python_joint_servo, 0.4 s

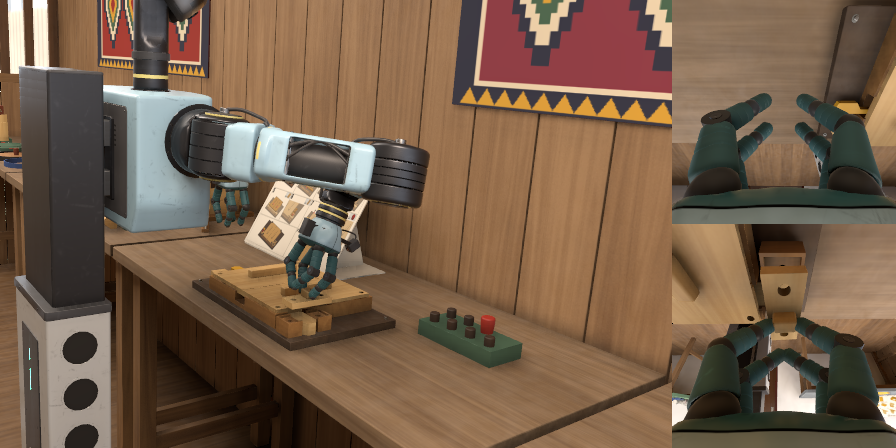R joints 86 54 -100 124 -77 89 -21, 284 -170 908, -42 -1 -91, 1 -100 1, 17, tips 18 -16 130, 19 17 131, -19 5 126, -19 -5 126. L joints 91 79 -97 125 -93 85 -44, 382 301 933, 0 0 -100, 0 -100 0, 25, tips 18 20 131, 19 -21 131, -19 -21 131, -19 21 131. Torso joints 696. Base. Camera -431 -1203 1313, 59 78 -22, 80 -59 6
right.servo_j([1.495, 0.944, -1.749, 2.171, -1.339, 1.562, -0.372])
right.gripper.move(0.017)
right.move_thumb(0.018, -0.016, 0.130)
right.move_index(0.019, 0.017, 0.131)
right.move_middle(-0.019, 0.005, 0.126)
right.move_ring(-0.019, -0.005, 0.126)
left.servo_j([1.590, 1.379, -1.692, 2.188, -1.630, 1.486, -0.761])
left.gripper.move(0.025)
left.move_thumb(0.018, 0.020, 0.131)
left.move_index(0.019, -0.021, 0.131)
left.move_middle(-0.019, -0.021, 0.131)
left.move_ring(-0.019, 0.021, 0.131)
torso.move(0.696)
base.move(0.000, 0.000, 0.000)

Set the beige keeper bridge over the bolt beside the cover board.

right.servo_j([1.488, 0.926, -1.763, 2.160, -1.345, 1.533, -0.362])
right.gripper.move(0.002)
right.move_thumb(0.019, 0.008, 0.119)
right.move_index(0.019, -0.022, 0.104)
right.move_middle(-0.019, -0.020, 0.109)
right.move_ring(-0.019, 0.019, 0.109)
left.servo_j([1.589, 1.380, -1.693, 2.188, -1.631, 1.484, -0.762])
left.move_thumb(0.018, 0.021, 0.131)
left.move_index(0.019, -0.020, 0.131)
left.move_middle(-0.019, -0.020, 0.131)
